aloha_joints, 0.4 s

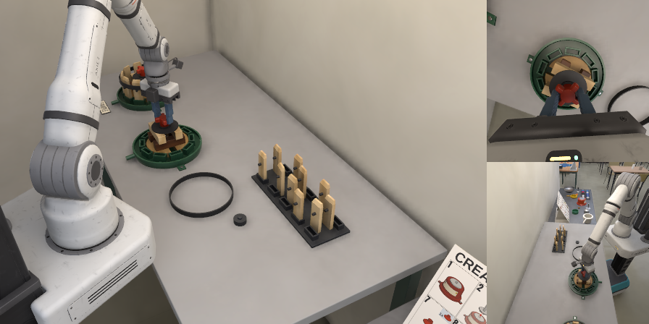R joints -28 37 106 0 37 -160, 523 245 115, 0 0 -100, 14 -99 0, 36. Torso joints 548. Base. Camera -313 -759 896, 62 51 -60, 62 -78 -2
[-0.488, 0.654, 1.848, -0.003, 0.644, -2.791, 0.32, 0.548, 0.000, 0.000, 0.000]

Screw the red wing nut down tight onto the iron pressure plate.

[-0.487, 0.655, 1.847, 0.001, 0.645, -2.390, 0.22, 0.548, 0.000, 0.000, 0.000]
